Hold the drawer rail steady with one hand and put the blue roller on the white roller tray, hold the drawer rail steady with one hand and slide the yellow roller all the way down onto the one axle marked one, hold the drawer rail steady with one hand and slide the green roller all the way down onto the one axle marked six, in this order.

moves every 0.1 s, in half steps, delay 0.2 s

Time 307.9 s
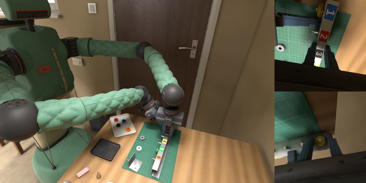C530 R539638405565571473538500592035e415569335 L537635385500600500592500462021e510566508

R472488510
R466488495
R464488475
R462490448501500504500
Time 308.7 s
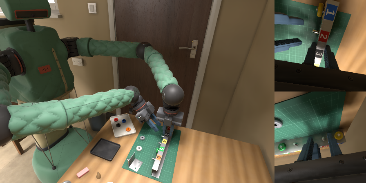C530 R525635391562574474538500592035e400565323 L537635385500600500592500462021e510566509

R471494417511500524500
R477496430512500528500
R481496441510500528500
R489498457507500521500 L499516503
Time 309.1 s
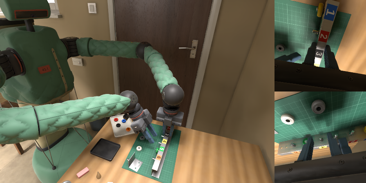C530 R519634373550584480538500592035e389562316 L537635385500600500592500462021e510567509

R497502467505500515500
R506508481
R515512488501502504500 L498516501
R518516491
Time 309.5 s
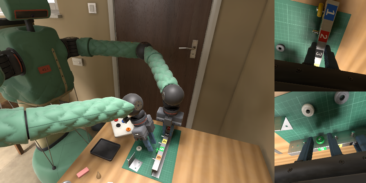C530 R518635365540590484538500593035e387561315 L537635385500600500592500462021e510567509

R517514494
R511508496
hold
hold
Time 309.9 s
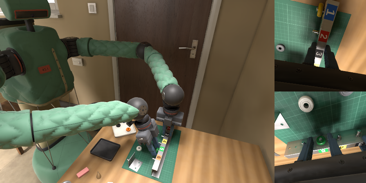C530 R522638363539591484539500592035e390563316 L537635385500600500592500462021e510567509

hold
hold
R499498504
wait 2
R501498502
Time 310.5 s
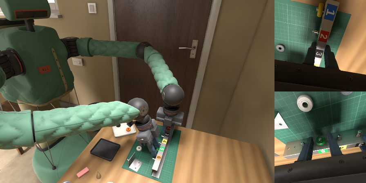C530 R522638364539591484539500592035e390563316 L537635385500600500592500462021e510567509

hold
hold
R498498501500500500465
hold
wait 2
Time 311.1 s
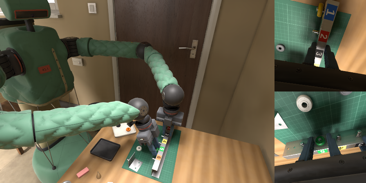C530 R522638363539591484539500592024e390563316 L537635385500600500592500462021e510567509

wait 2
R495496504
R489496506e503502501
R484498508
R480498509
R480498509
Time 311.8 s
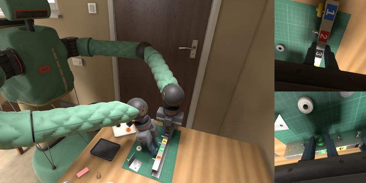C530 R520638364539591484539500592024e389562316 L537635385500600500592500462021e510566509

R480498505
R478498486
R478498467
R479498459
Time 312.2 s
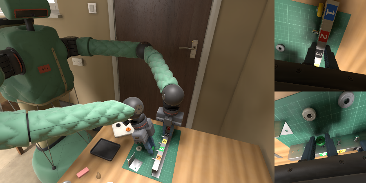C530 R516638365539591484539500592024e385562314 L537635385500600500592500462021e510566508

R483498459
R498498471
R511498483
R511498494
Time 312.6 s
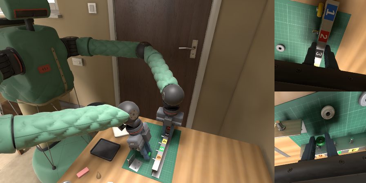C530 R513638356539591484539500592024e380563311 L537635385500600500592500462021e510566509

hold
hold
hold
R500496500
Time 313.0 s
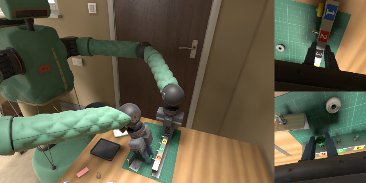C530 R514638355539591484539500592024e380563311 L537635385500600500592500462021e510566508

hold
R503496501
R504498501
R504498501
R503498501
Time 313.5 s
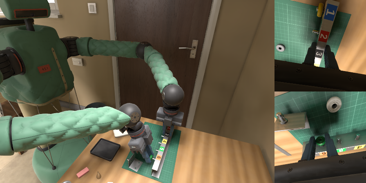C530 R515638354539591484539500592024e381563311 L537635385500600500592500462021e510566509

R504496501
R504498499
R506498500
R506498500
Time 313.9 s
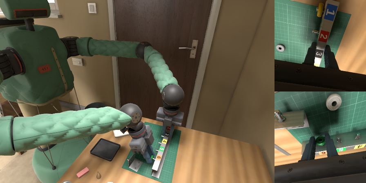C530 R516638354539591484539500592024e381563311 L537635385500600500592500462021e510566509

R506498500
R506498500
R506498500
R506498500
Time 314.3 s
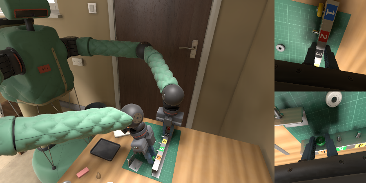C530 R517638353539591484539500592024e382563312 L537635385500600500592500462021e510566509

hold
hold
hold
R499498503500500500500
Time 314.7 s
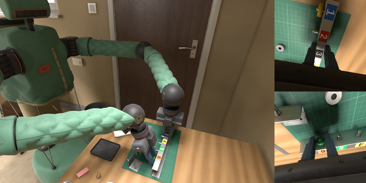C530 R518638353538591484539500592024e383563312 L537635385500600500592500462021e510566508

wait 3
R501498502500500500511 L498510501
L498504501
hold
R499496503
hold
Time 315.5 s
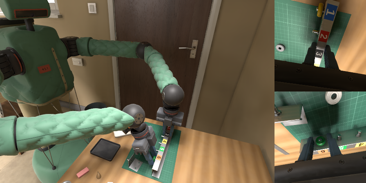C530 R518638353538591484539500592035e383563312 L537635385500600500592500462021e510566509

hold
hold
hold
R493490505 L498500501500500500521
R487482507499498498500 L498498501
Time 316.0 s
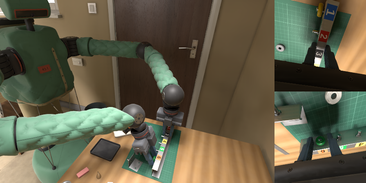C530 R518638353538591484539500592035e383563312 L537635385500600500592500462021e510566509

R484472508
R480468509 L498494501
R477460512 L499478503
R477456512 L499458504
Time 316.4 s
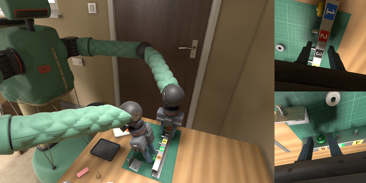C530 R515634354539591484538500593035e379561311 L537635385500600501592500462042e510566509

R477454512 L505442513498498501500
R481458511 L511436524e501482508
R484464510 L515444537e502478518
R486470507 L517452543
